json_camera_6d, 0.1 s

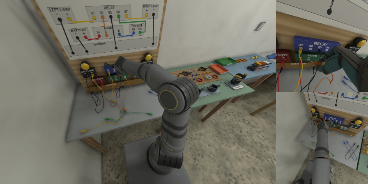R -141 -125 674, -43 49 75, 30 -71 64, 2, tips 14 28 104, 13 48 105, 5 38 53. Base. Head -15 48. Camera 669, 0 -67 -74
{"arm": {"position": [-0.141, -0.125, 0.674], "rotation": [-0.851, -0.500, -0.159, 0.299, -0.711, 0.636], "gripper": 0.002, "thumb": [0.014, 0.028, 0.104], "index": [0.013, 0.048, 0.105], "middle": [0.005, 0.038, 0.053]}, "base": [0.000, 0.000, 0.000], "head": [-0.260, 0.839]}

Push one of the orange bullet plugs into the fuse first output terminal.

{"arm": {"position": [-0.153, -0.129, 0.679], "rotation": [-0.760, -0.647, -0.057, 0.506, -0.645, 0.573], "gripper": 0.000, "thumb": [0.014, 0.034, 0.102], "index": [0.014, 0.042, 0.104], "middle": [0.005, 0.038, 0.053]}, "base": [0.000, 0.000, 0.000], "head": [-0.259, 0.839]}
